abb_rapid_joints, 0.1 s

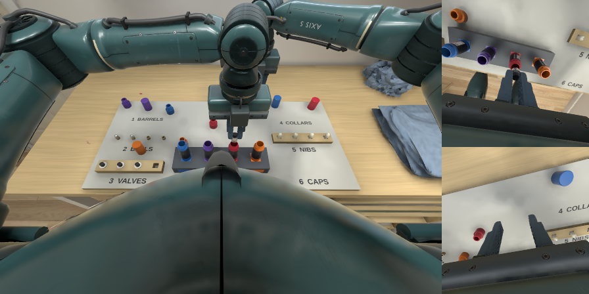R joints 93 20 -97 72 -86 85 -129, 551 -98 121, 0 0 -100, 0 -100 0, 46. L joints 89 11 -84 108 90 -95 97, 344 -33 163, 0 -1 -100, 1 -100 1, 11. Torso joints 369. Base. Head 0 57. Camera 99 0 483, 54 0 -84, 0 -100 0
T_ROB_R: MoveAbsJ [92.6,20.2,-97.2,71.5,-85.8,85.0,-129.3], vmax, fine, tool0;
T_ROB_R: g_MoveTo 46.3;
T_ROB_L: MoveAbsJ [88.8,10.8,-83.8,107.6,90.4,-95.4,97.2], vmax, fine, tool0;
T_ROB_L: g_MoveTo 11.2;
Set_torso [368.6];
Set_base [0.0,0.0,0.0];
Set_head [0.1,57.2];

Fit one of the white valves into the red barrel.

T_ROB_L: MoveAbsJ [88.1,10.9,-84.5,107.7,89.5,-94.9,97.2], vmax, fine, tool0;
T_ROB_L: g_MoveTo 0.3;
Set_base [-0.2,-0.1,0.0];
